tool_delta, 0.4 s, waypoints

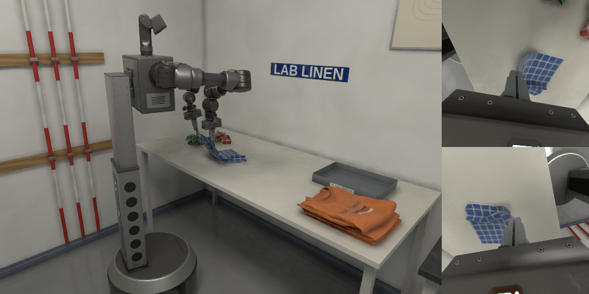R -47 542 1746, 5 99 10, -85 10 -51, 2. L -165 541 1976, 19 98 2, 87 -17 46, 2. Base. Camera 736, 0 32 95, 100 -1 0

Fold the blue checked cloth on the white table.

R500483420498499506498 L492522422510500499498 B500500500
